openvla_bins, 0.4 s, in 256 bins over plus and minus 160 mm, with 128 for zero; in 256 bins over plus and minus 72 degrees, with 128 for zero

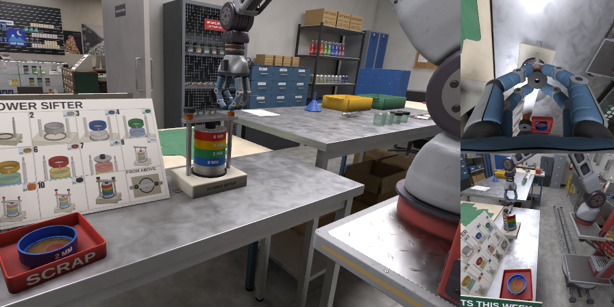R 4 -151 931, -6 95 29, 76 23 -61, 12, tips 19 -13 146, 18 14 146, -18 13 146, -18 -14 146. Base. Camera 382, 6 -95 -29

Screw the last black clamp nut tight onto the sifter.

128 128 128 132 64 108 55 127 120 128 128 135 128 128 136 128 128 122 128 128 128 128
